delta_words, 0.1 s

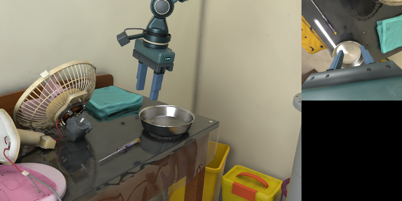R 4 309 902, -12 99 8, -57 -13 81, 52. Camera 426, 1 35 94, 100 -4 0

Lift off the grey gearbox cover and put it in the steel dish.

R left 23 up 15 near 22 tipaway 1 cw 16 tipleft 7
